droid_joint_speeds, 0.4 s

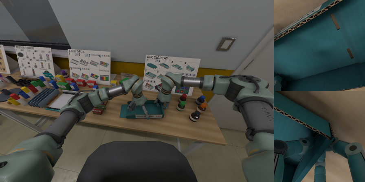R joints 88 35 -104 96 -120 89 -54, 513 -180 867, 0 0 -100, 0 -100 0, 3, tips 0 -15 144, 5 5 141, -5 5 142. L joints 67 12 -74 91 -146 111 127, 488 -30 866, 0 -16 -99, 0 99 -16, 142, tips 0 90 142, 74 -43 145, -75 -43 144. Torso joints 375. Base. Head 0 44. Camera 108 -1 1414, 72 0 -70, 0 -100 0

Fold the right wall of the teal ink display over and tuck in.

[0.00, 0.01, 0.00, 0.01, 0.00, 0.00, 0.01, 0.81, 0.000, 0.000, 0.000, 0.000, 0.000, 0.000, 0.000, 0.000, 0.000, 0.06, 0.01, 0.01, 0.04, 0.02, 0.06, 0.02, 0.00, 0.000, 0.028, -0.019, 0.028, -0.015, -0.022, -0.028, -0.016, -0.021, 0.000, 0.000, 0.000, 0.000, 0.00, 0.00]
